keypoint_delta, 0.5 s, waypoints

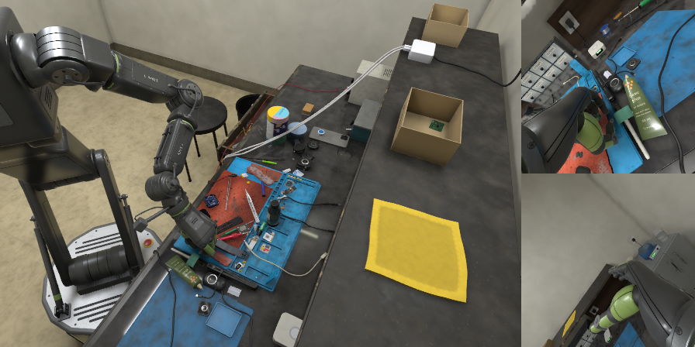R -552 332 66, 97 0 24, 24 0 -97, 96, tips 15 -12 123, 21 106 124, 4 106 125, -13 107 122, -28 104 102. L -143 803 426, -1 100 0, -85 0 53, 9, tips 17 -30 106, 18 -65 107, 6 -43 75, -10 -40 66, -21 -39 60. Camera 1578, 2 74 67, 100 -3 0

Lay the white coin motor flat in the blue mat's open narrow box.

R500500501500501499500500499 L500516500496500502504500498t500500500i500499500m500500499r501500500l500500500
